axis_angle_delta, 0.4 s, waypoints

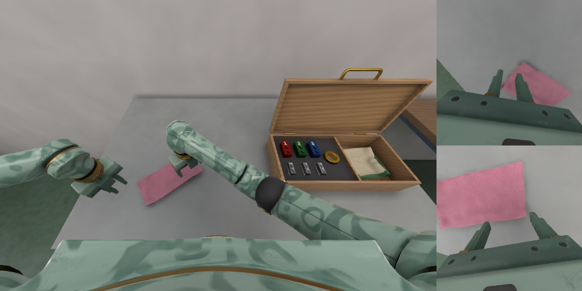R 390 112 70, 4 3 -100, 64 -77 0, 84. L 305 352 90, 5 -4 -100, 84 -54 6, 27. Base. Head 0 54. Camera 123 1 591, 58 0 -81, 0 -100 0

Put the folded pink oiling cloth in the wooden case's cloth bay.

right position: -1.1 1.0 0.0; rotation: -0.44 0.40 -0.81 3.9
left position: 0.6 0.3 0.7; rotation: 0.49 0.62 0.61 4.1
head: -0.1 0.0
